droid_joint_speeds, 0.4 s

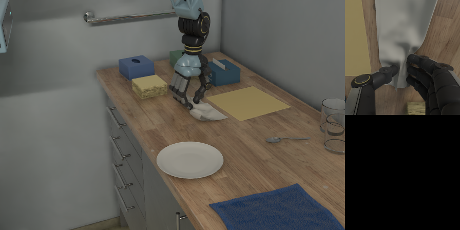R joints 11 65 24 94 -44 33 -152, 729 75 23, -4 0 -100, -98 -20 4, 20, tips 0 -22 172, 30 20 176, 0 21 176, -30 21 176. Torso joints 777. Camera 293 -1194 638, 25 86 -45, 96 -29 -2

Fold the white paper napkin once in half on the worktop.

[0.00, 0.00, 0.00, 0.00, 0.00, 0.00, 0.00, 0.87, 0.000, -0.014, 0.009, 0.000, -0.001, 0.003, 0.000, 0.001, 0.002, 0.000, 0.001, 0.003, 0.000]
